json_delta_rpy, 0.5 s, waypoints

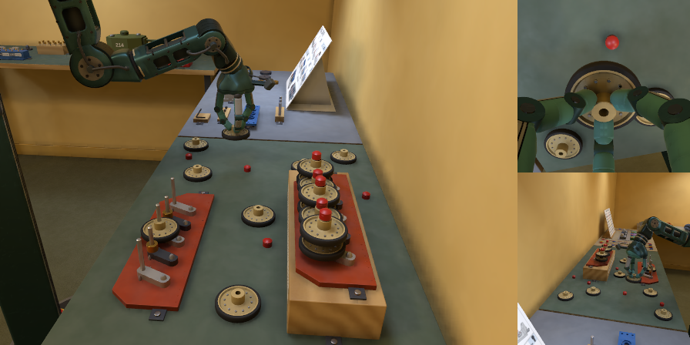R 442 -99 122, 1 0 -100, -99 -17 -1, 15, tips 0 -16 152, 13 8 152, -14 8 152. Base. Camera -33 -985 500, 47 76 -46, 86 -52 2

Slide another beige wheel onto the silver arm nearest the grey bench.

{"arm": {"position": {"x": -167.0, "y": -99.5, "z": 10.7}, "rotation": {"roll": 0.1, "pitch": 0.5, "yaw": 6.5}, "grip": 0.01, "thumb": {"thumb_x": 0.0, "thumb_y": 11.3, "thumb_z": -5.2}, "index": {"index_x": -15.0, "index_y": -8.9, "index_z": -9.1}, "middle": {"middle_x": 16.1, "middle_y": -9.5, "middle_z": -9.2}}}
